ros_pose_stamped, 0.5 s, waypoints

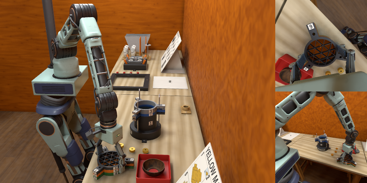R 323 -429 19, 0 0 -100, -83 56 0, 107. Base. Camera 505 -1315 718, -7 92 -39, 100 7 -1
pose: {position: {x: 0.3232, y: -0.4292, z: 0.0188}, orientation: {x: -0.468, y: 0.884, z: 0.000, w: 0.002}}
gripper: {position: 0.1071}
base: {forward: 0.0000, left: 0.0000, turn_left: 0.000}

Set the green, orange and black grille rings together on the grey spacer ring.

pose: {position: {x: 0.3232, y: -0.4291, z: 0.0299}, orientation: {x: -0.468, y: 0.884, z: 0.000, w: 0.001}}
gripper: {position: 0.0976}
